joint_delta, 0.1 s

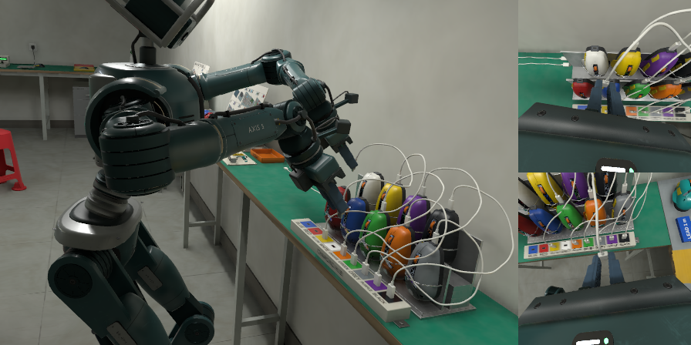R joints 110 78 -101 130 76 -62 32, 450 -259 1005, 58 21 -79, 41 -91 6, 15. L joints 110 6 -101 92 71 -92 92, 526 -3 1026, 60 22 -77, 18 -97 -14, 11. Torso joints 348. Base. Camera 266 -1097 1307, 3 96 -28, 100 -1 7

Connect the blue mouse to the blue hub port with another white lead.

R478522489496468544506485 L481476476480452522591489 B500500500
